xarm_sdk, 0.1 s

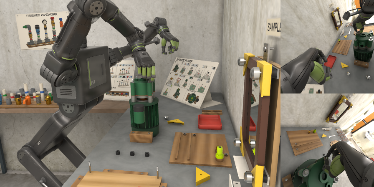R 369 -30 259, 0 0 -100, 68 -74 0, 2, tips 18 34 106, 19 58 108, 7 45 63, -10 43 56, -22 42 51. L 371 296 338, 0 -25 -97, -82 55 -15, 8, tips 18 -30 106, 18 -64 108, 6 -44 74, -10 -40 66, -22 -39 60. Base. Camera 724 -1033 487, -36 90 -25, 93 36 -5
right.set_servo_cartesian([369.3, -29.9, 258.8, -179.9, -0.2, 42.7])
right.set_gripper_position(19)
right.move_thumb(18.1, 34.1, 106.0)
right.move_index(18.6, 57.6, 108.5)
right.move_middle(6.5, 44.9, 62.9)
right.move_ring(-10.2, 43.1, 56.2)
right.move_little(-22.0, 42.2, 50.8)
left.set_servo_cartesian([370.7, 295.7, 338.1, -171.3, -12.0, -125.9])
left.set_gripper_position(75)
left.move_thumb(17.8, -30.3, 106.3)
left.move_index(17.9, -63.9, 107.9)
left.move_middle(6.0, -43.6, 74.0)
left.move_ring(-9.8, -40.1, 66.1)
left.move_little(-21.5, -39.4, 60.0)
base.move(0.0, 0.0, 0.0)

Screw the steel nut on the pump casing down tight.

right.set_servo_cartesian([368.4, -27.7, 258.0, -180.0, -0.1, 24.8])
right.set_gripper_position(0)
right.move_thumb(18.1, 36.6, 105.5)
right.move_index(19.1, 54.6, 107.0)
right.move_middle(6.5, 44.4, 63.5)
right.move_ring(-10.6, 42.6, 56.0)
right.move_little(-21.6, 42.2, 50.7)
left.set_servo_cartesian([370.7, 297.3, 337.6, -171.3, -12.0, -125.9])
left.set_gripper_position(77)
left.move_thumb(17.7, -30.3, 106.6)
left.move_index(17.9, -63.7, 107.8)
left.move_middle(5.9, -43.7, 73.5)
left.move_ring(-9.8, -40.2, 65.8)
left.move_little(-21.3, -39.4, 59.5)
base.move(0.1, 0.1, 0.0)
